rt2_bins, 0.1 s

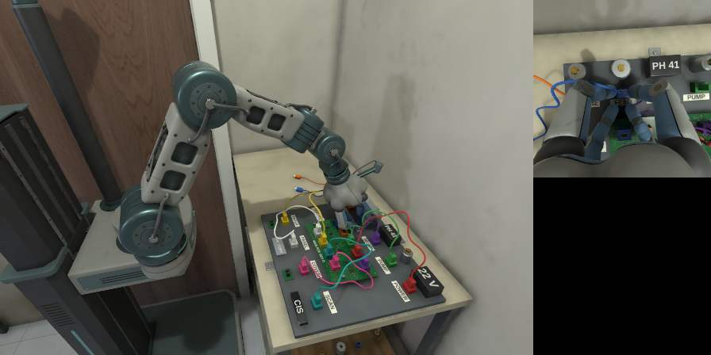R 626 -91 36, 41 -3 -91, -69 -66 -29, 28, tips 0 -26 158, 26 0 158, 0 21 156, -22 0 157. Base. Camera 295 -598 562, 14 82 -56, 98 -20 -5

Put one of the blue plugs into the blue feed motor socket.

0 125 128 135 128 128 128 196 128 128 128 126 128 128 128 129 128 128 128 128 128 128 128
